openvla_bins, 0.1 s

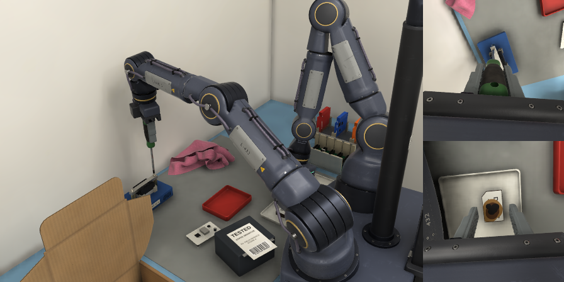R 226 171 1424, -16 94 30, -76 -31 57, 50. L -182 -18 1433, 5 83 55, 42 48 -77, 31. Base. Camera 939, -5 -86 -52

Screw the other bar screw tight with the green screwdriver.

128 128 128 128 128 128 116 127 128 128 127 93 105 0 128 128 128
